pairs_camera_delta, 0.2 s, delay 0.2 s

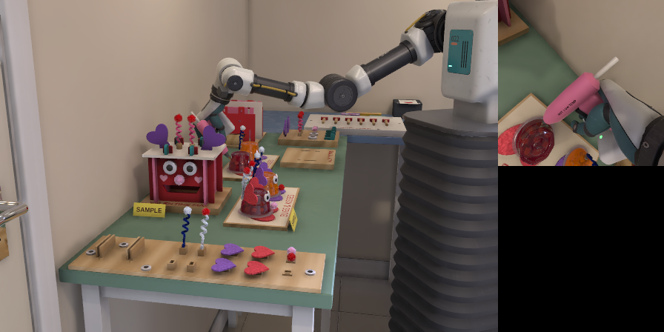R -106 -58 1572, 25 90 34, -97 22 14, 0, tips 14 19 124, 19 32 94, 6 33 95, -9 23 73, -18 36 98. Base. Camera 434, 0 -96 -27

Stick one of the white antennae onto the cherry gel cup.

position x=+0 y=-1 z=+0 rotation rx=+0.1 ry=+0.0 rz=+0.0 thumb thumb_x=+0 thumb_y=+2 thumb_z=+0 index index_x=-1 index_y=-1 index_z=-6 middle middle_x=+0 middle_y=-4 middle_z=-10 ring ring_x=+0 ring_y=+1 ring_z=-8 little little_x=+0 little_y=+0 little_z=+1 | base forward=+0 left=+0 turn_left=+0.0
